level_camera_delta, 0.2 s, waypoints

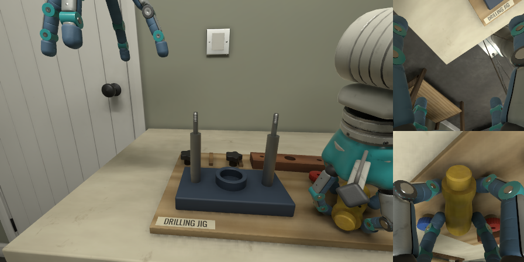R 227 181 217, 22 95 21, 1 -21 98, 48, tips 0 -30 123, 31 0 124, 0 32 124, -31 0 124. L -119 -35 256, 0 100 0, 100 0 5, 126, tips 0 73 123, 73 0 123, 0 -73 123, -73 0 123. Base. Camera 214, 0 30 96, 100 0 0

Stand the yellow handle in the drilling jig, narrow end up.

R500500500500500500479t500521491i470500486m500469485r530500485 L500500500 B500500500
